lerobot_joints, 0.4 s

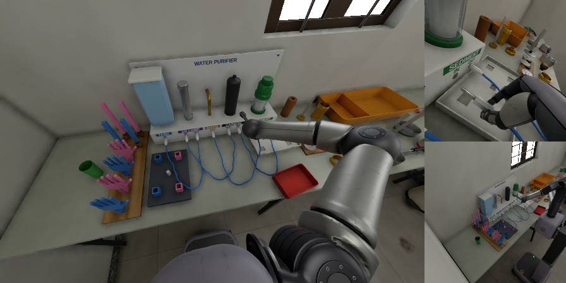R joints 109 58 48 106 52 81 -26, 522 -322 77, 38 0 -92, 1 -100 0, 4, tips 13 27 105, 13 49 106, 6 38 53, -8 35 47. Torso joints 808. Base. Head -11 53. Camera 124 -16 623, 59 -11 -80, -19 -98 0
{"j1.pos": 109.0, "j2.pos": 58.0, "j3.pos": 48.2, "j4.pos": 106.3, "j5.pos": 51.6, "j6.pos": 80.6, "j7.pos": -25.5, "grip.pos": 5, "thumb_x.pos": 12.8, "thumb_y.pos": 26.6, "thumb_z.pos": 104.7, "index_x.pos": 13.1, "index_y.pos": 49.1, "index_z.pos": 106.3, "middle_x.pos": 5.5, "middle_y.pos": 37.7, "middle_z.pos": 52.9, "ring_x.pos": -8.3, "ring_y.pos": 35.3, "ring_z.pos": 47.1, "t1.pos": 808.4, "forward.pos": 0.0, "left.pos": 0.0, "turn_left.pos": 0.0, "pan.pos": -11.1, "tilt.pos": 53.0}

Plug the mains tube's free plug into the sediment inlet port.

{"j1.pos": 105.8, "j2.pos": 57.6, "j3.pos": 47.0, "j4.pos": 99.8, "j5.pos": 50.4, "j6.pos": 74.9, "j7.pos": -27.1, "grip.pos": 0, "thumb_x.pos": 13.8, "thumb_y.pos": 38.3, "thumb_z.pos": 101.5, "index_x.pos": 15.5, "index_y.pos": 37.7, "index_z.pos": 102.8, "middle_x.pos": 5.5, "middle_y.pos": 37.7, "middle_z.pos": 52.7, "ring_x.pos": -8.3, "ring_y.pos": 35.3, "ring_z.pos": 47.0, "t1.pos": 808.4, "forward.pos": 0.0, "left.pos": -0.1, "turn_left.pos": 0.0, "pan.pos": -11.1, "tilt.pos": 53.0}
